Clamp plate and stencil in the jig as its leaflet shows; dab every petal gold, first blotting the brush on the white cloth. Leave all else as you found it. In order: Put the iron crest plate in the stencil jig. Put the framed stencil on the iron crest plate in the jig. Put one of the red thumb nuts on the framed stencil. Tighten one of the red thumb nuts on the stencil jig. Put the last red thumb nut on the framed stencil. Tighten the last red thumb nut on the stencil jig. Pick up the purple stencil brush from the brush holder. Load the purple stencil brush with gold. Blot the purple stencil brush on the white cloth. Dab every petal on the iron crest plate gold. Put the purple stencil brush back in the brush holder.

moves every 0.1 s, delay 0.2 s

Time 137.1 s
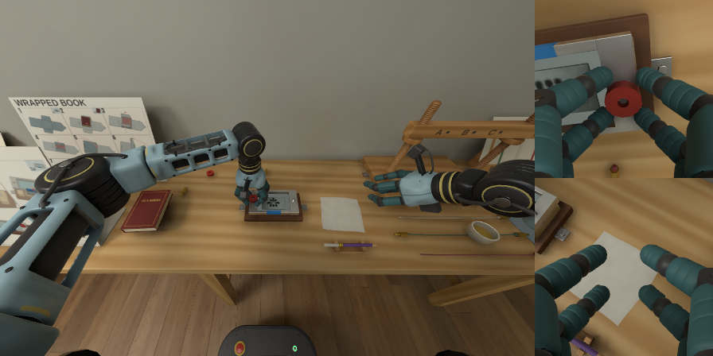C546 R574586329465571562587500549024t519480631i519520631m481520631r481480631e629551227 L491612341500600500400500506016t518516631i519484631m481484631r481516631e424556303 E500546

L499500499501423500500
L499500499501423500500
L499500499501423500500e501503500
L499500499500423499500
L500500499500423499500
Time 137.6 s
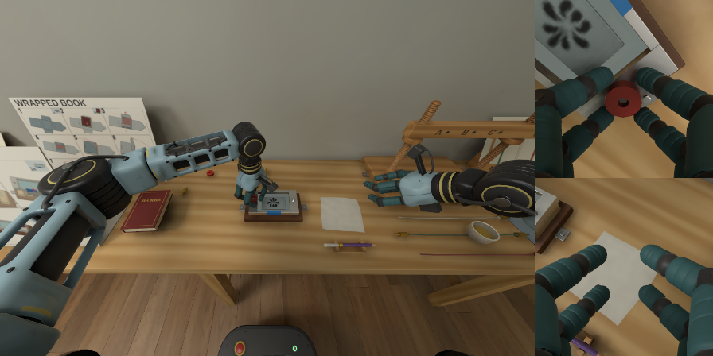C546 R574586329465571562587500549024t519480631i519520631m481520631r481480631e629551228 L491612341500600500441500419016t518516631i519484631m481484631r481516631e424558303 E500546

L499500499500423499500e500502500
L499499499501423500500t501500500
L498499499501422500500
L499499499501422500500
L499500499500423500500e502505500
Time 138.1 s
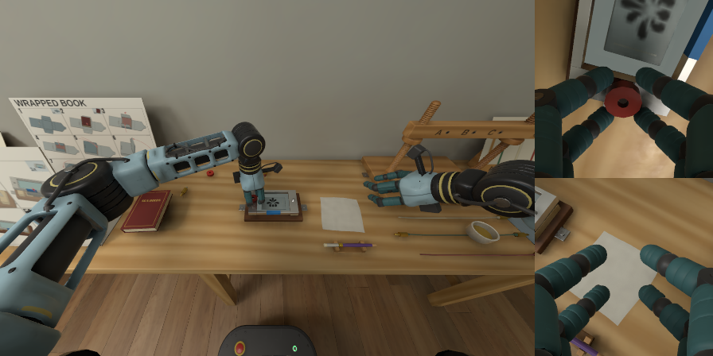C546 R574586329465571562587500549024t519480631i519520631m481520631r481480631e629551228 L491612341500600500536500407015t518516631i519485631m481484631r481516631e424559303 E500546

L499500499500423500500
L499500499500427500500t499500500
L499499499500445500500
L499499499500467500500
hold
